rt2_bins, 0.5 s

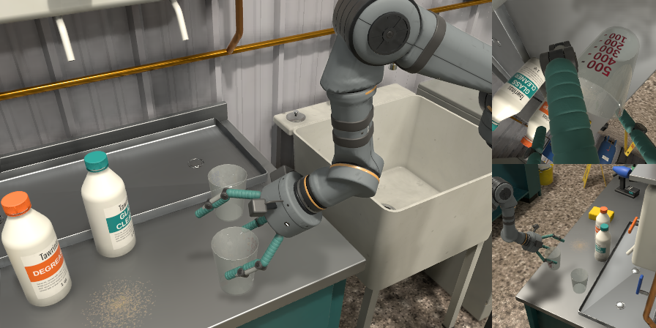R 585 -338 115, 57 -50 -65, -50 42 -76, 128. Camera 832 251 730, -37 -73 -57, -89 46 -1

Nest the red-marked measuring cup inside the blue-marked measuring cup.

0 130 126 126 128 128 128 0
